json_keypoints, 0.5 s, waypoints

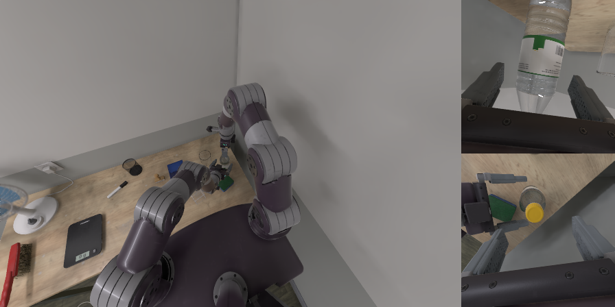R 494 -221 264, 11 -2 -99, 85 -52 10, 94. L 482 -192 122, 66 -61 -43, 68 74 -1, 94. Camera 11 -31 964, 51 -23 -83, -41 -91 0
{"right": {"points": [481.7, -219.2, 383.2, 446.2, -191.2, 258.3, 542.6, -251.0, 269.5]}, "left": {"points": [402.6, -118.8, 173.0, 520.9, -150.5, 121.6, 443.8, -234.4, 122.2]}}

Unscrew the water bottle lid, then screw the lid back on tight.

{"right": {"points": [433.5, -249.8, 410.7, 421.7, -226.1, 280.5, 514.5, -284.5, 311.4]}, "left": {"points": [348.7, -71.6, 232.6, 467.5, -102.2, 181.8, 391.2, -186.8, 182.0]}}
